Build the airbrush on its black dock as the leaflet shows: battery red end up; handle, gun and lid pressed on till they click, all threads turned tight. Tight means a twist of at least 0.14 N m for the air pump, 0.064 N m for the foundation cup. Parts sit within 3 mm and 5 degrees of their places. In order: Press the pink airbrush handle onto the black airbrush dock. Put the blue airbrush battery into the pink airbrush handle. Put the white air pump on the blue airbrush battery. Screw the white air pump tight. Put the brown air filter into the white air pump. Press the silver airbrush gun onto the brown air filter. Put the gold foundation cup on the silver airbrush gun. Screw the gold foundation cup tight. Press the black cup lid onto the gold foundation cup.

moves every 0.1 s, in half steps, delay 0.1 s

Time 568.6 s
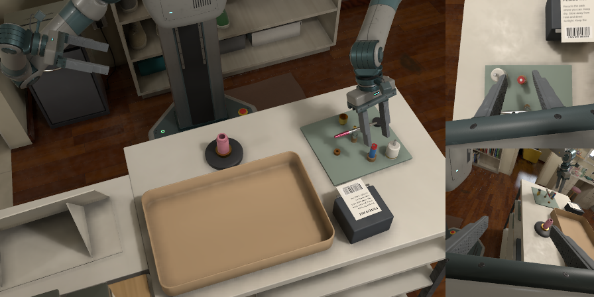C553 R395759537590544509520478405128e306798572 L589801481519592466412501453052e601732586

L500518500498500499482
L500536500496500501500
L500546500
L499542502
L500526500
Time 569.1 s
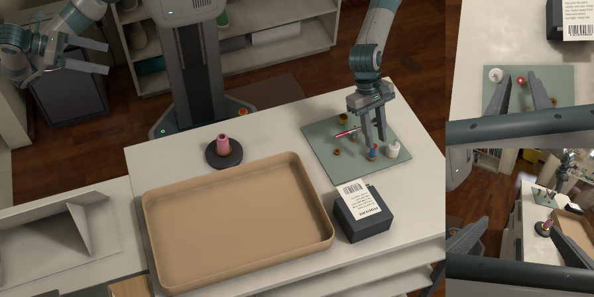C553 R395759537590544509520478405128e306798572 L589806481519592465412500453034e601734586

L499512502
hold
hold
hold
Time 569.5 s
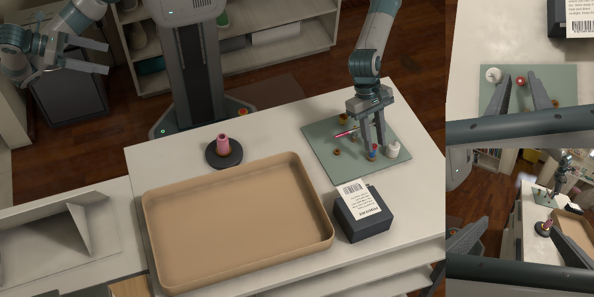C553 R395759537590544509520478405128e306798572 L589809481519591464412500453034e601736586

L501498503500500500466
hold
hold
L499498502
L499484502
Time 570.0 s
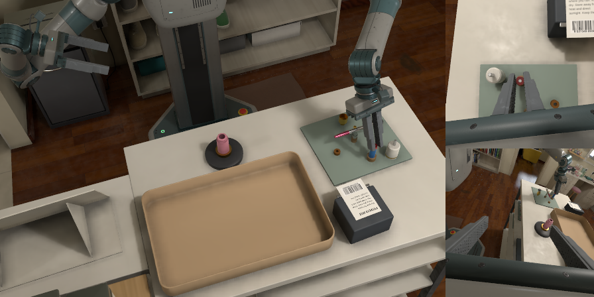C553 R395759537590544509520478405128e306798572 L589809481519591464412500453017e601736586

L497456503500502500500
L480428504500506500500
L451414506500514500500e495460496
L416420509500520500500e491458490
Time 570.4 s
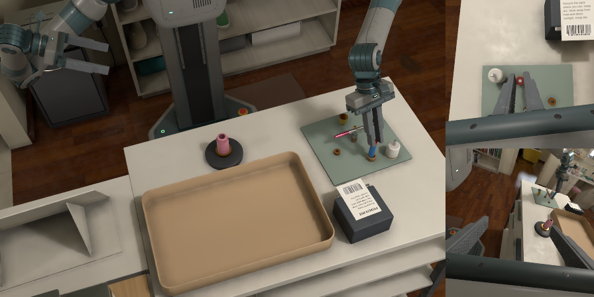C553 R395759537590544509520478405128e306798572 L588802481518591464411500455017e601734586

L388442512500522500500
L370464514500524500500
L364476514500524500500
L361482515500524500500
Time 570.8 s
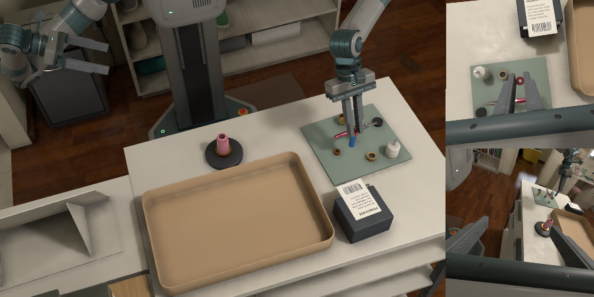C553 R395759537590544509520478405128e306798572 L570793482514591462406500466017e600728585

L361482515500524500500e468482453
L361482515502524501500e466478452
L361482515502524501500e463480449
L359482515501524503500e458482445
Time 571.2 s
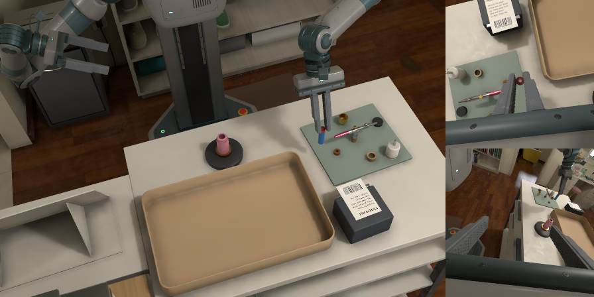C553 R395759537590544509520478405128e306798572 L547791484509591460402501479017e595725578

L359482515499524502500e454482444
L361482515499524502500
L361482517500524500500
L363482518500524500500
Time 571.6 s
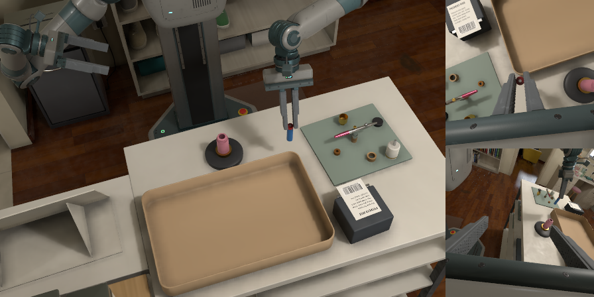C553 R395759537590544509520478405128e306798572 L524788486504591459400500492017e588722569

L363482518500522500500
L363482516500524500500e429480437
L361482515499524502500e422480437
L363482516499524502500e421480441
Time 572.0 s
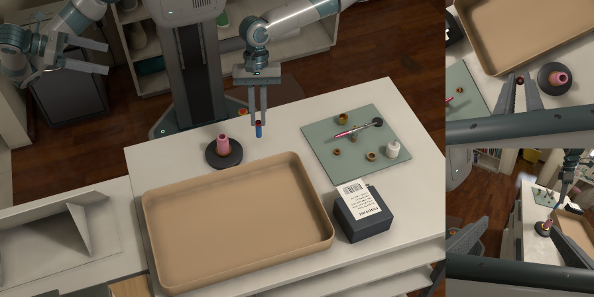C553 R395759537590544509520478405128e306798572 L501785489499591459400501505017e578719559

L365482517501522503500e418486442
L387494516502520501500e430490452
L418512512500514500500e447506463
L453522507
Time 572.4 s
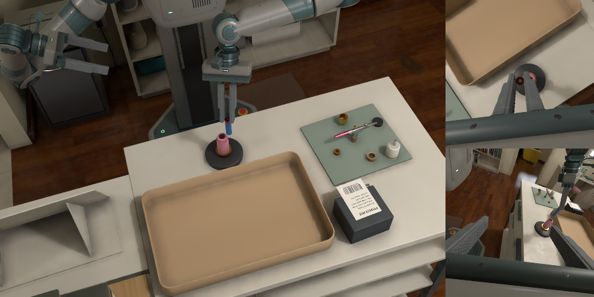C553 R395759537590544509520478405128e306798572 L480783491494592461402501517017e565716550

L481518506499504502500
L494506504
hold
hold
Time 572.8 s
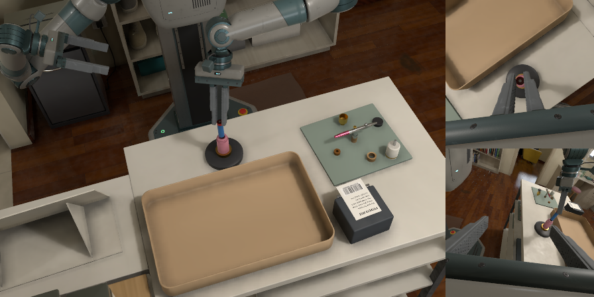C553 R395759537590544509520478405128e306798572 L476786491492592460402500520017e561717547

hold
hold
L503502503
L503506503
L503510503
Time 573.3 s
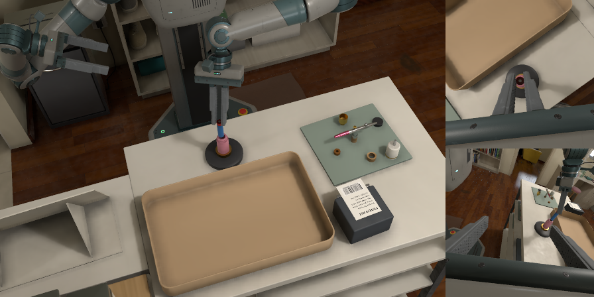C553 R395759537590544509520478405128e306798572 L476786491492592461402500520017e561718547

L501512503
L501512503
L501512503
L501508503
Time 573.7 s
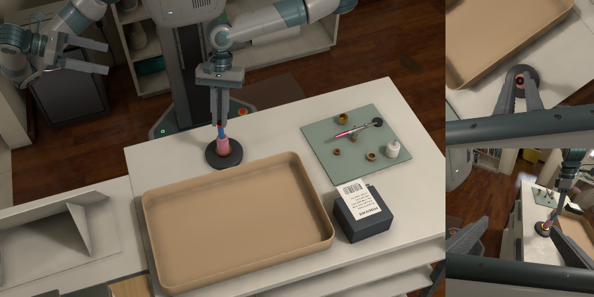C553 R395759537590544509520478405128e306798572 L476788491492592461402500520017e561719547

L501504503
hold
hold
hold
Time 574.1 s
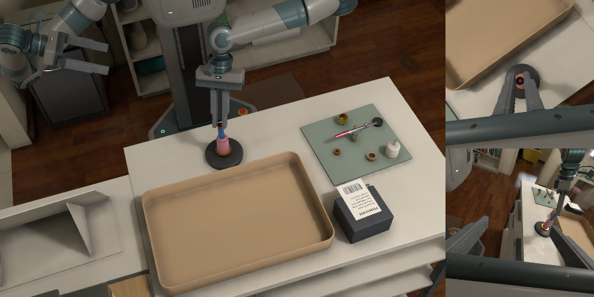C553 R395759537590544509520478405128e306798572 L476790491492592461402500520017e561720547

L501514503
L501532503
L501546503
L501552503
L501550503
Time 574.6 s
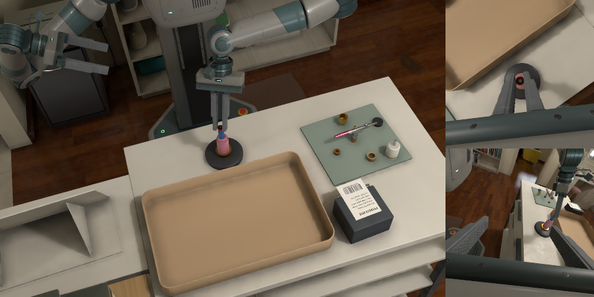C553 R395759537590544509520478405128e306798572 L476794491492592461402500520017e561722546

L501542503
L501528503e497512497
Le497506497
hold
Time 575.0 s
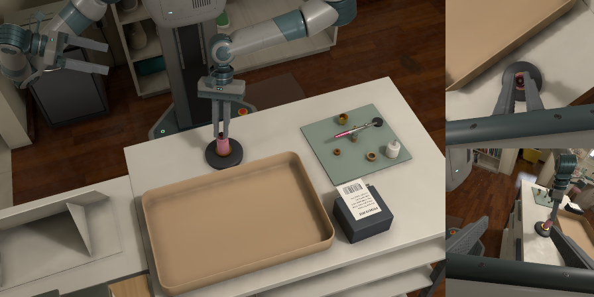C553 R395759537590544509520478405128e306798572 L476801491492592461402500520017e561727545

hold
hold
hold
L501502503500500500540
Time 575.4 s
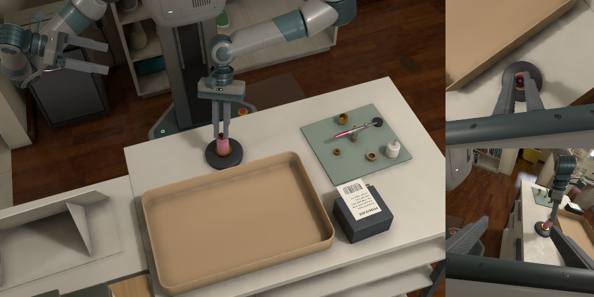C553 R395759537590544509520478405128e307798572 L476802491492591460402500520017e561727545

L501502503500500500540
L501500503500500500540
L501498503500500500533
hold
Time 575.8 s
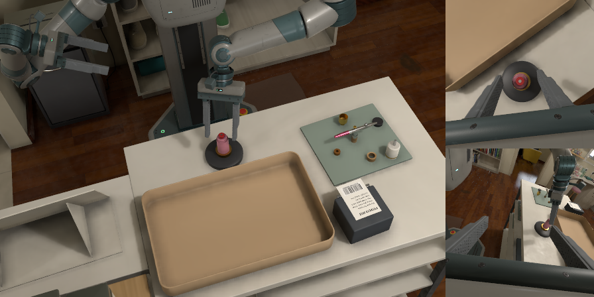C553 R395759536590544509520478405128e307798572 L476802491492591460402500520074e561727545

hold
L503482503500498500500
L508454503502496501500
L529436502504490499500
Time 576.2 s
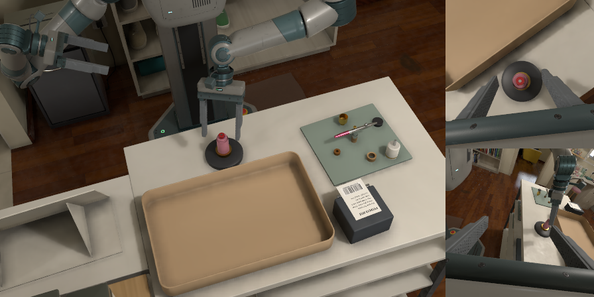C553 R395759537590544509520478405128e307798572 L476801491492592461402500520090e561727545

L566434500507482498500
L600452499511476499500e549466540
L626476497511472499500e560486546
L639496497513470500500e565498550
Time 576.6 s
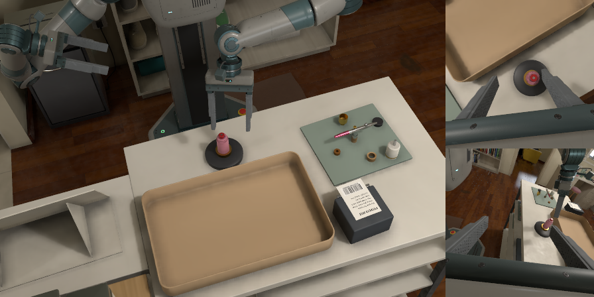C553 R395759537590543509520478405128e307798572 L487792491496593464400500510090e565721549

L643506497513470500500
L644508495513472500500
L641508496513472500500
L641510496513472500500
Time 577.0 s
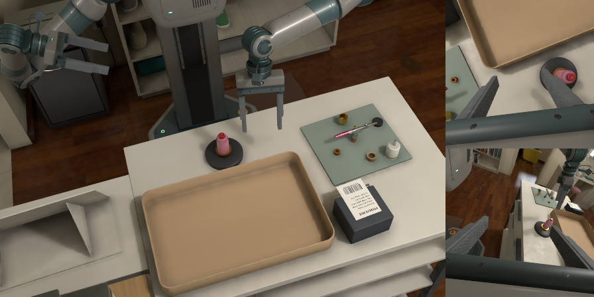C553 R395759537590544509520478405128e306798572 L510793490502596470400500493090e577722558

L641510496513470500500e548512546
L643510497512470502500e542506544
L643510497512470502500e537506540
L643510497512472502500
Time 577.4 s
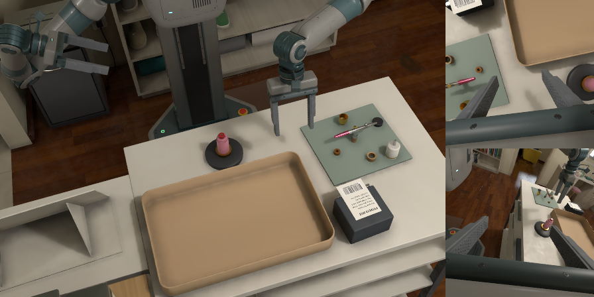C553 R395759537590544509520478405128e306798572 L533795488505597478403500477090e585724566

L641508496512472502500
L639510495511472504500
L639510495511470504500
L639510495511470504500
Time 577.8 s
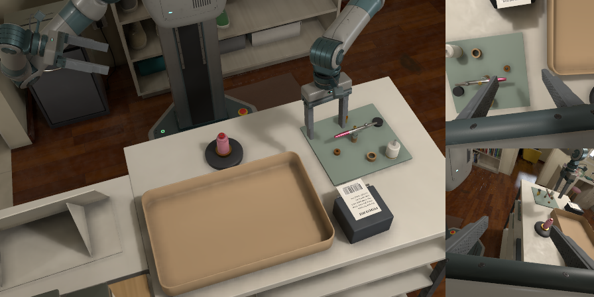C553 R395759537590544509520478405128e306798572 L556796487505599486408500462090e591725572

L639510495511470504500
L639508495509472505500
L639508495509472505500
L637510497509472505500
